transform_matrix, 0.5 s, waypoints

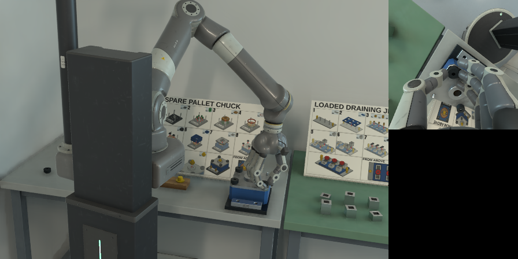R 366 -287 850, -5 5 -100, -70 71 7, 22, tips 0 -24 176, 30 17 177, 0 22 179, -30 18 177. Base. Camera -1125 -732 1575, 85 41 -34, 44 -90 3
matrix: -0.711 -0.701 -0.052 0.366 -0.703 0.709 0.046 -0.287 0.004 0.069 -0.998 0.850; gripper: 0.022; thumb: 0.000 -0.024 0.176; index: 0.030 0.017 0.177; middle: 0.000 0.022 0.179; ring: -0.030 0.018 0.177
base: 0.000 0.000 0.000

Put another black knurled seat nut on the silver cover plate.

matrix: -0.493 -0.869 -0.028 0.367 -0.870 0.493 0.017 -0.287 -0.001 0.033 -0.999 0.858; gripper: 0.032; thumb: 0.000 -0.029 0.176; index: 0.030 0.023 0.177; middle: 0.000 0.028 0.178; ring: -0.030 0.024 0.177
